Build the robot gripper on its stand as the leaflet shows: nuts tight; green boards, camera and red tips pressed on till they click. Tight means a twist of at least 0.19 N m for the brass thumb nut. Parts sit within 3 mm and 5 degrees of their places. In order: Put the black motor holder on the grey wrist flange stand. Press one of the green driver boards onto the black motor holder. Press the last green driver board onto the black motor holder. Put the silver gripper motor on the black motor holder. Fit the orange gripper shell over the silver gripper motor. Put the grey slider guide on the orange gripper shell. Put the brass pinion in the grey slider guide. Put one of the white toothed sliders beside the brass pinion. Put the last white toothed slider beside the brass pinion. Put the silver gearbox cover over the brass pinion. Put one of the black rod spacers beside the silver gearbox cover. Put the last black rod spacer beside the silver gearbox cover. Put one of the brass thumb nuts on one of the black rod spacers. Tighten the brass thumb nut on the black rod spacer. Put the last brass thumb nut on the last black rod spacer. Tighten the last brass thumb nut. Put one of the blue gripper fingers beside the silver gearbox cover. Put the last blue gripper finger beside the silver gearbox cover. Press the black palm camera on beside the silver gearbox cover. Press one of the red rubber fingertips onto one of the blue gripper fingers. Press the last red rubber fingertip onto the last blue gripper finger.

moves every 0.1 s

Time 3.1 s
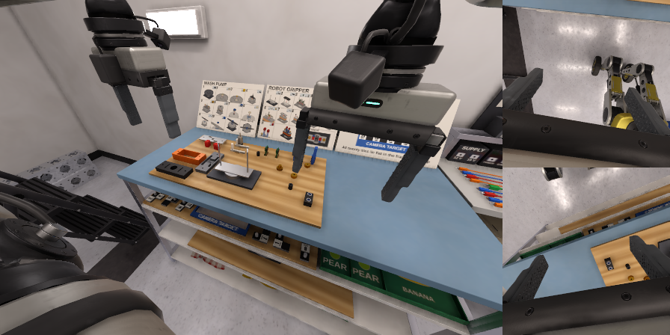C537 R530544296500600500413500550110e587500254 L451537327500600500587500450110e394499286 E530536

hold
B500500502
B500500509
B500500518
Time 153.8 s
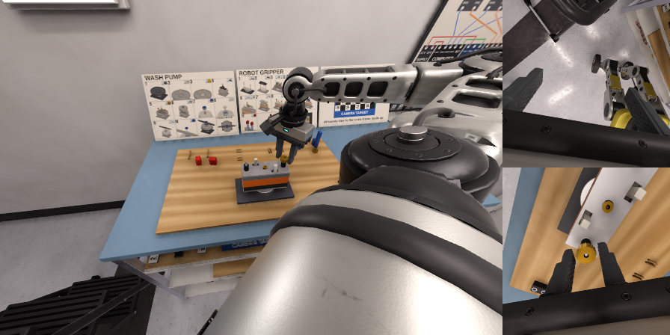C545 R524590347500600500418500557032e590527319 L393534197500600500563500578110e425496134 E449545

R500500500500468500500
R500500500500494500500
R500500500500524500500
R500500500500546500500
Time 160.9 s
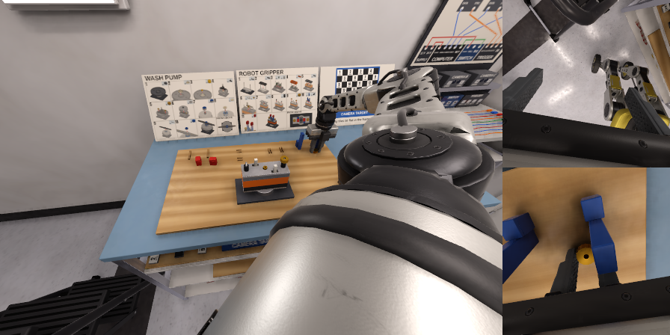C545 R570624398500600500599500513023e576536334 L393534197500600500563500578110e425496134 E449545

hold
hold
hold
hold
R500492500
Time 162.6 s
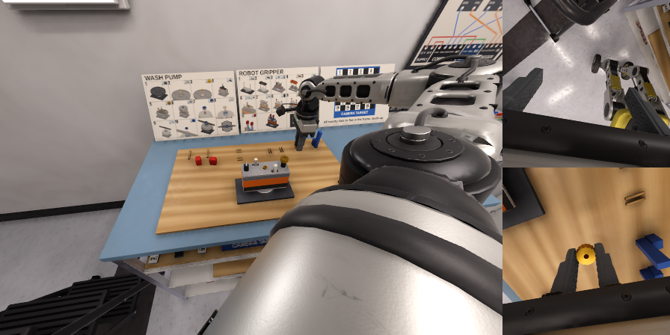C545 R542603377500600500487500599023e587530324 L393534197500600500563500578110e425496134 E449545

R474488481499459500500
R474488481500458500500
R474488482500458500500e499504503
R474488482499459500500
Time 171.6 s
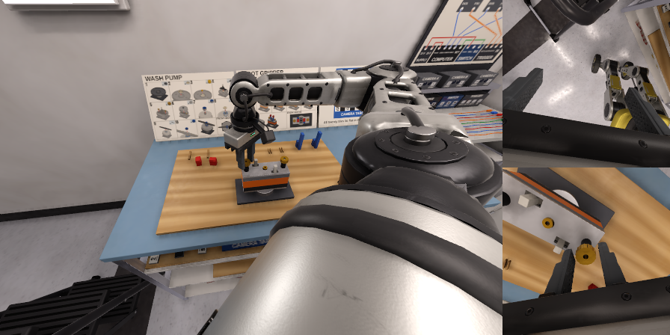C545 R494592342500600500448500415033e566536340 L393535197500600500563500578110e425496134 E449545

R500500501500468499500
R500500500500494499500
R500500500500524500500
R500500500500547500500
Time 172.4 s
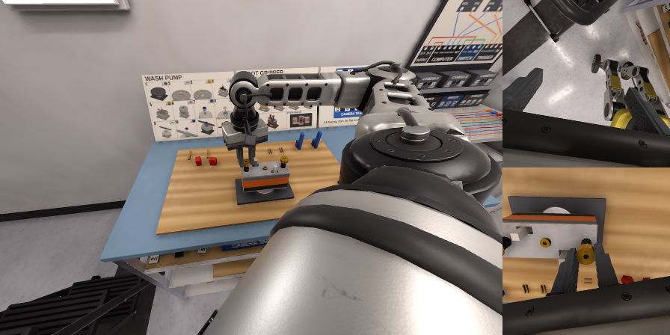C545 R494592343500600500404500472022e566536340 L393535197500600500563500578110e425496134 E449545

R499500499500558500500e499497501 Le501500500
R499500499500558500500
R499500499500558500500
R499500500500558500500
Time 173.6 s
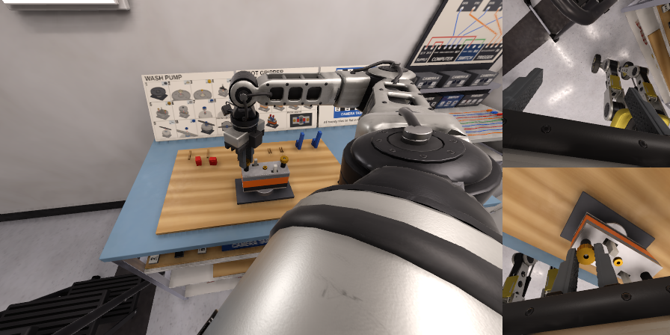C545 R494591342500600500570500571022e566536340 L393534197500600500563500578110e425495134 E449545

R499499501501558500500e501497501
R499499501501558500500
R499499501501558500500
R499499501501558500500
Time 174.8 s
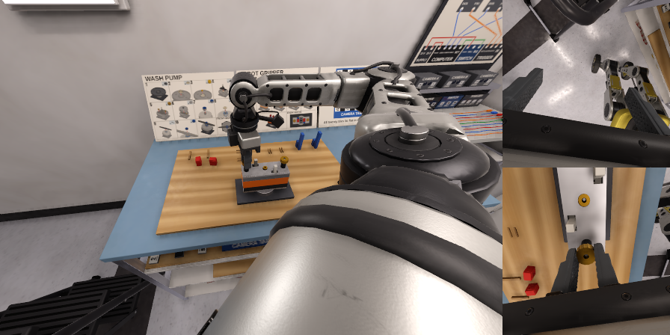C545 R494592342500600500531500405022e566536340 L393535197500600500563500578110e425496134 E449545

R500499501500499500510
R500499501500494500500
R500499501501474500500
R500500500500453500500
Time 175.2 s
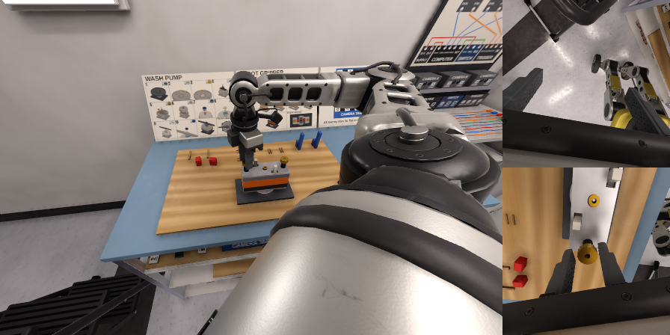C545 R494592343500600500555500417032e566536340 L393535197500600500563500578110e425496134 E449545

R500500499500444500500
R500500499500443500500e501497501
R500501500500442500500
R500500500500442500500
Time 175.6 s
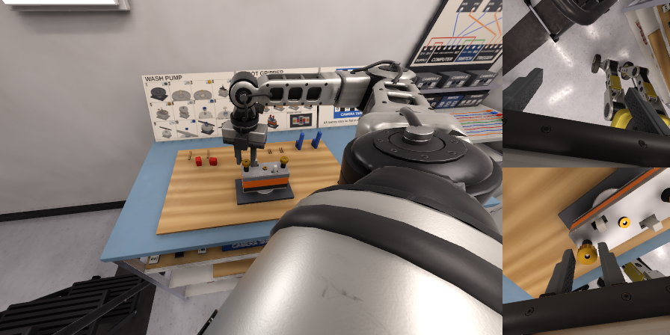C545 R494592343500600500599500488032e566536340 L393535197500600500563500578110e425496134 E449545

R500500500500442500500
R500500500500442500500
R500500500500442500500
R499500500500442500500
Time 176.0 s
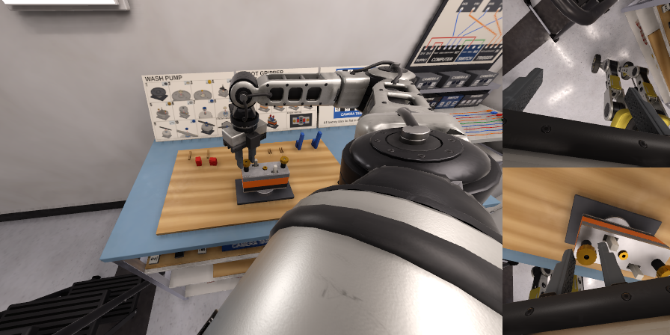C545 R494592343500600500572500569032e566536340 L393535197500600500563500578110e425496134 E449545

R500500500500442500500
R500500500500442500500
R500500499500442500500
R500500499500442500500
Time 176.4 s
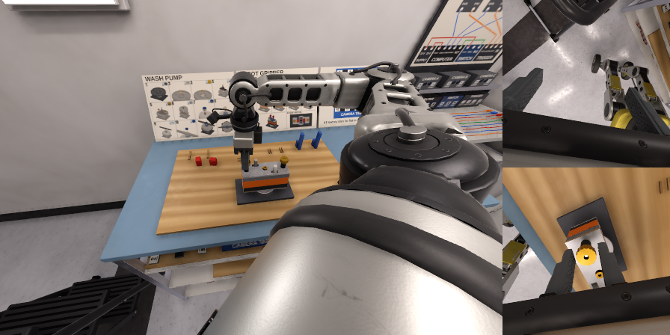C545 R494592342500600500493500600032e566537340 L393535197500600500563500578110e425496134 E449545

R500500500500443500500e500496500 Le501500500
R500500500500443500500
R500499500500442500500
R501501499500442500500
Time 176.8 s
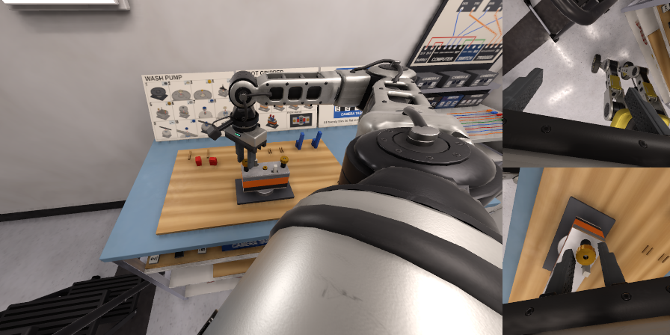C545 R494591342500600500419500559032e566535340 L393535197500600500563500578110e425495134 E449545

R500500500500442500500
R500500501500442500500
R500500500500442499500
R501500500500442499500
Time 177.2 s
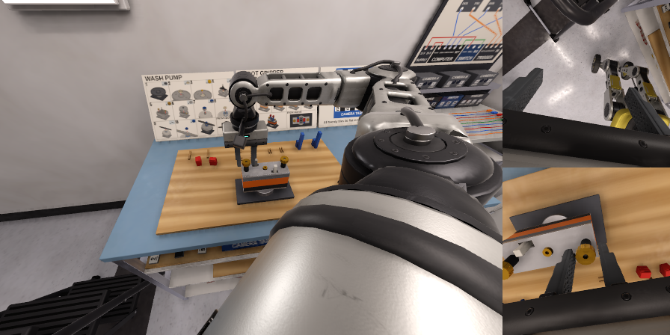C545 R494591342500600500406500465032e566536340 L393535197500600500563500578110e425495134 E449545

R500500500500442500500
R500500500500443500500
R500500500500442500500
R500500500500446500480
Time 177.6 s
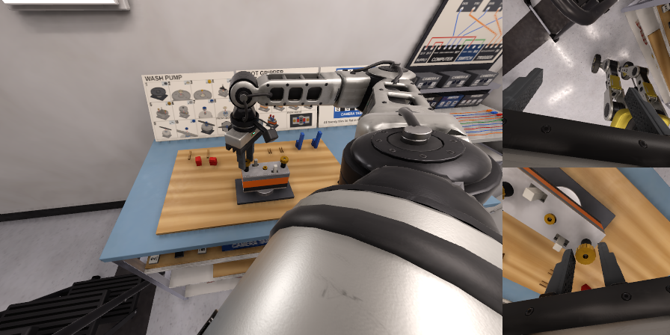C545 R494591342500600500456500410032e566536340 L393535197500600500563500578110e425495134 E449545

R500500501500468500500
R500500500500494500500
R500500500500524500500
R500500500500547500500
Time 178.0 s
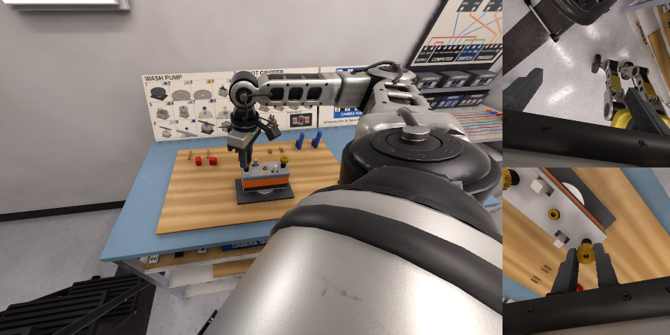C545 R494591343500600500450500414022e566536340 L393535197500600500563500578110e425495134 E449545

R500500500500556500500e499497501
R500500500500558500500 Le498503500
R500500499500558500500
R499500499500558500500
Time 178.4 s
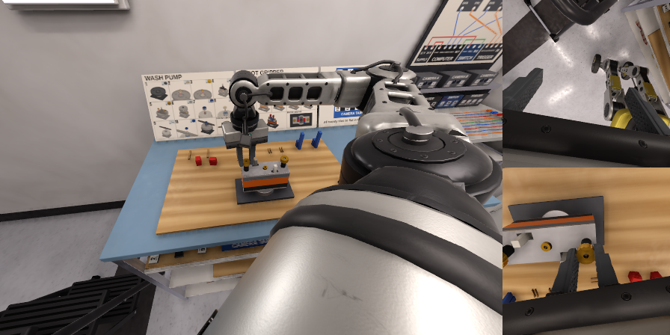C545 R494591343500600500401500483022e566536340 L393534197500600500563500578110e425496134 E449545

R499500499500558500500e500497501
R499500499500558500500
R499500499500558500500
R499500500500558500500
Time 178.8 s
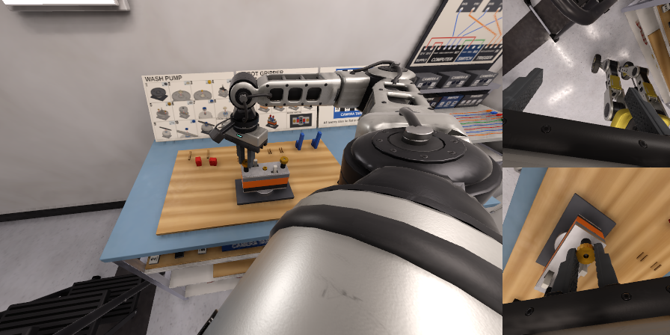C545 R494592343500600500424500565022e566536340 L393535197500600500563500578110e425496134 E449545

R498500500500557500500
R498500500500558500500
R498500500500558500500
R498500500500558501500
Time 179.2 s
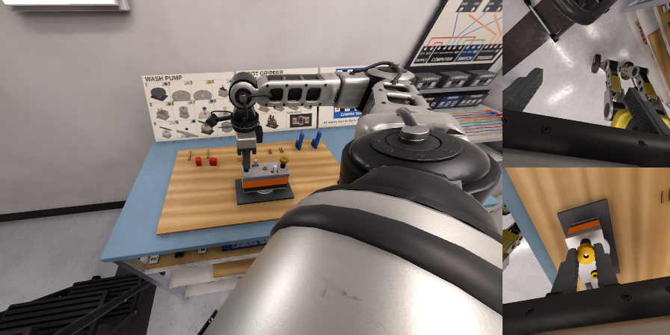C545 R494592343500600500512500599022e566536340 L393535197500600500563500578110e425496134 E449545

R498500500500558501500
R498500501501558500500
R498500501501558500500
R498499501501558500500
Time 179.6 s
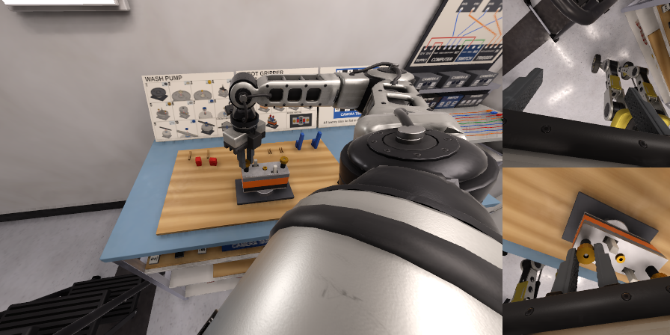C545 R494592342500600499578500563022e566537340 L393535197500600500563500578110e425496134 E449545

R499499501501558501500e501497501
R499499501501558501500
R499499501501558500500
R499499501501558500500
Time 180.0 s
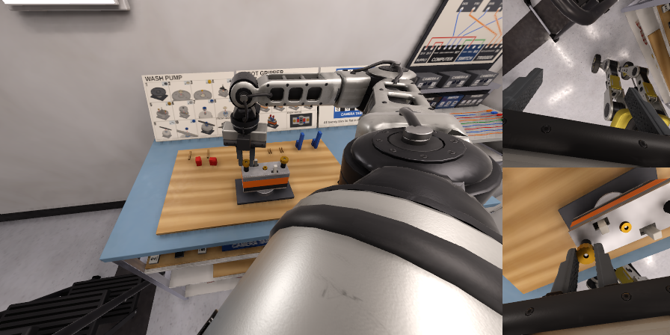C545 R494592342500600500598500480022e566536340 L393535197500600500563500578110e425496134 E449545

R499499501501558500500
R500499501500558500500
R500499501500558500500
R500499501500554500500
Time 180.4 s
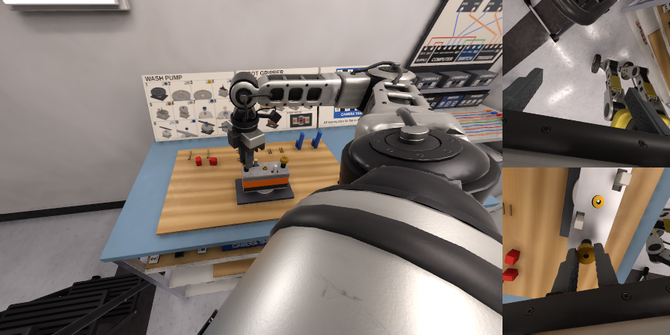C545 R494592342500600500548500413022e566536340 L393535197500600500563500578110e425496134 E449545

R500499501500533500500
R500499501500512500500
hold
hold
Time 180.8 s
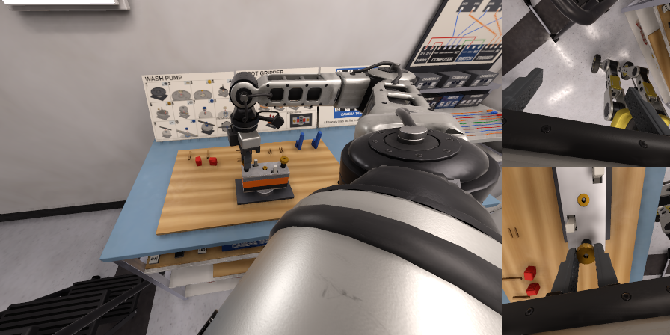C545 R494592342500600500530500405022e566536340 L393535197500600500563500578110e425496134 E449545

R500499501500498500510
R500499501500493500500
R500500500500474500500
R500500500500453500500
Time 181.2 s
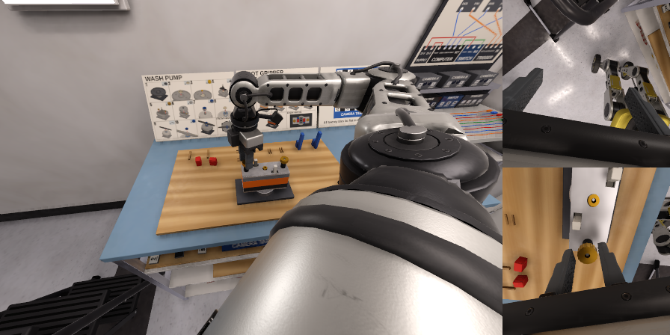C545 R494592343500600500555500416032e566536340 L393535197500600500563500578110e425496134 E449545

R500500500500444500500
R500500500500442500500
R500500499500442500500
R500500499500442500500
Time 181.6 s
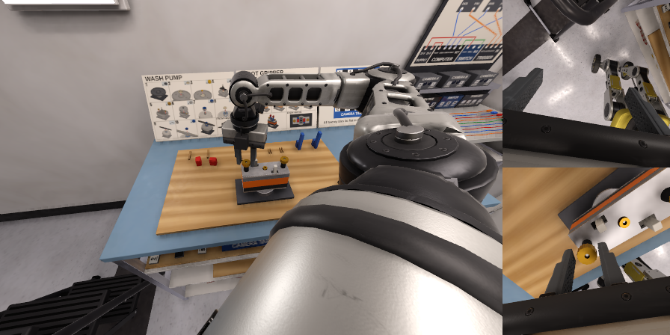C545 R494591343500600500599500488032e566537340 L393535197500600500563500578110e425496134 E449545

R500500500500442500500
R500500500500442500500
R499500500500442500500
R499500500500442500500
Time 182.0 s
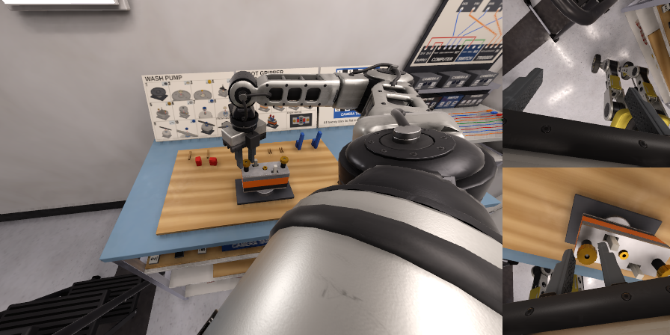C545 R494591343500600500572500569032e566537340 L393535197500600500563500578110e425496134 E449545

R500500500500442500500
R500500500500442500500
R500500500500442501500e502497500
R500500500500442500500
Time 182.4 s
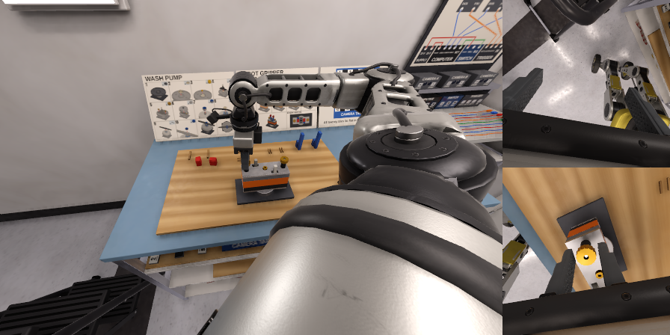C545 R494592343500600500493500600032e566537340 L393535197500600500563500578110e425496134 E449545

R500500500500442500500
R500501499500442500500
R501500500500442500500
R501500500500442500500
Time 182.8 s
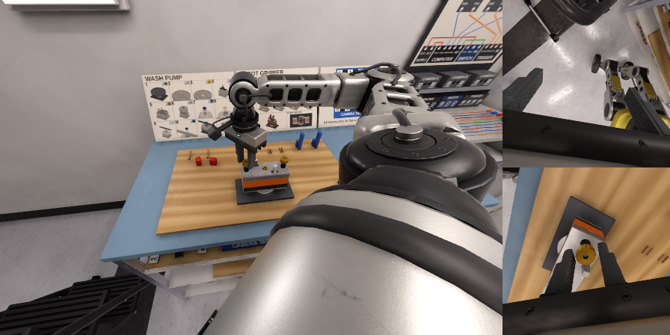C545 R494592343500600500419500558032e566537340 L393535197500600500563500578110e425496134 E449545

R500500500500443500500
R500500500500443500500
R500500500500442500500
R500500500500442499500
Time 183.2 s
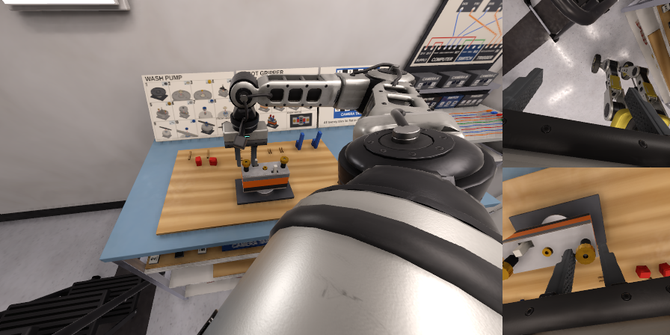C545 R494592343500600500403500475032e566537340 L393535197500600500563500578110e425496134 E449545

R500500500500442499500e499497502
R500500500499442500500
R500499500500442500500
R501500500500446500480
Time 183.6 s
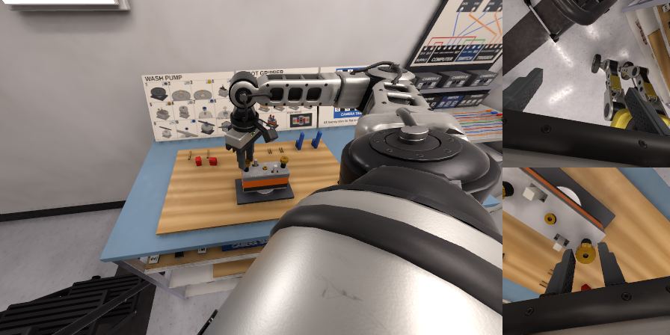C545 R494592342500600500465500406030e566536340 L393535197500600500563500578110e425496134 E449545

R500500500500467500500
R500500501500494500500
R500500500500524500500
R500500500500547500500
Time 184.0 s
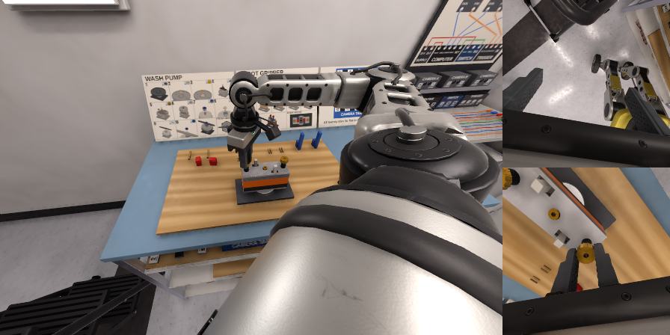C545 R494591343500600500450500413022e566537340 L393535197500600500563500578110e425496134 E449545

R500500500500556500500
R500500500500558500500
R500500500500558500500
R499500499500558500500
